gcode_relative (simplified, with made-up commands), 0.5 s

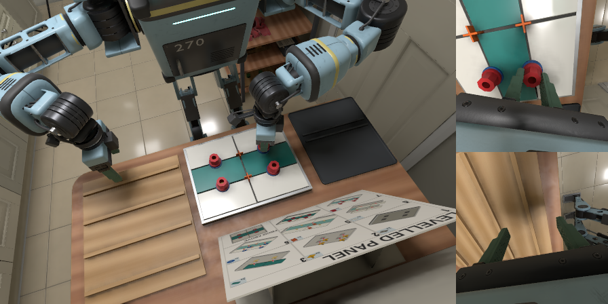R 400 -346 106, 1 1 -100, -100 0 -1, 81. L 448 69 56, 1 0 -100, -92 40 -1, 28. Base. Camera 811 -108 701, -50 9 -86, 30 95 -7

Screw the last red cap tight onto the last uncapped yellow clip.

T2 G91 G1 X0.0 Y0.0 Z0.0 A0.2 B0.1 C-36.1 S0.0
